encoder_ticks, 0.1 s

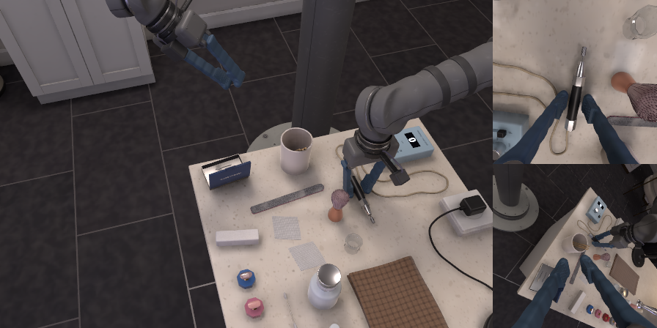R joints 77 36 -72 84 -96 97 -159, 549 -72 1007, -21 60 -77, 15 80 58, 20. L joints 69 40 -88 88 -134 93 -122, 554 223 778, 0 0 -100, 59 -81 0, 25. Camera 1153 206 1611, -55 -23 -80, -36 93 -2
2926,2463,1225,3007,961,3148,235,20,2831,2498,1042,3048,526,3103,662,25

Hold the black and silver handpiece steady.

2925,2463,1226,3007,961,3148,235,20,2827,2497,1042,3045,525,3098,663,25
